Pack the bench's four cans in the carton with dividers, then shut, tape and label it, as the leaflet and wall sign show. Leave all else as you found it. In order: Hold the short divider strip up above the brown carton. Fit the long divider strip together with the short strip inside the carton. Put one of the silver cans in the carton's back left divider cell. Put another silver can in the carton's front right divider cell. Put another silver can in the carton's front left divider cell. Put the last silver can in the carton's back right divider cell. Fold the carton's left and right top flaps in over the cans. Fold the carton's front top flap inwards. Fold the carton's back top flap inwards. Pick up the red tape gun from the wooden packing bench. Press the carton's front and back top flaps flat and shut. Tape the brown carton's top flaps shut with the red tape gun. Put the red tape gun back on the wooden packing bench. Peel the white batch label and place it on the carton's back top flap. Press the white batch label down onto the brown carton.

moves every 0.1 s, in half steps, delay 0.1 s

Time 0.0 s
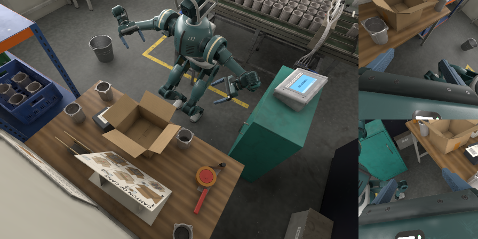C559 R439705516551556435422498437110e409733599 L556714427422562502493488599110e628735469

hold
R500496500 L500496500
R500486500e500486500 L500484500e500486500
R500472500e500470500 L500470500e500470500
R500458500e501460498 L500460500e500460500
R500450500e497452495 L500450500e501452498
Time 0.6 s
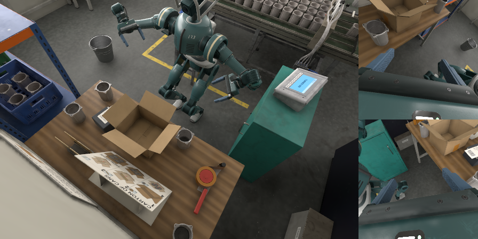C559 R439700516551556435422498437110e409730599 L556709427422562502493488599110e628732469

R500454500e499456497 L500454500e501454498
R500456500e499458497 L500458500e500458500
R500458500e500460500 L500460500e500460500
R500462500e500460500 L500460500e500460500
R500464500e499462502 L500462500e500462500
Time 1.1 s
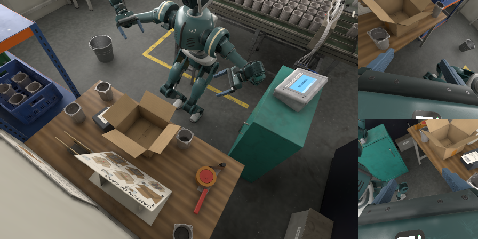C559 R439686516551556435422498437110e408715598 L556696427422562502493488599110e628717469

R500464500e500464500 L500464500e500464500
R500464500e500464500 L500466500e500466500
R500466500e500466500 L500466500e500466500
R500466500e500466500 L500466500e500466500
R500468500e501468503 L500468500e499468502
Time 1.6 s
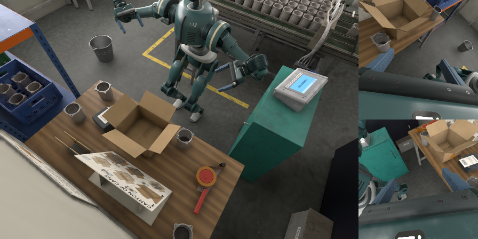C559 R439677516551556435422498437110e408707598 L556687427422562502493488599110e628709469

R500478500e504472508 L500478500e499474504
R500490500e503482505 L500490500
hold
hold
hold
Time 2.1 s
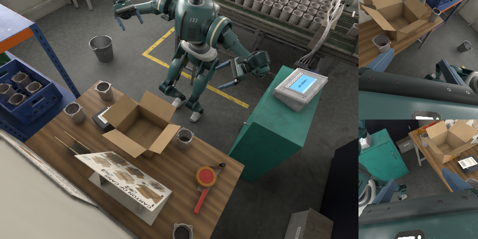C559 R439674516551556435422498437110e409702599 L556683427422562502493488599110e628704470

hold
R500500500
B504498506
B512495517
B521492529
B529489540
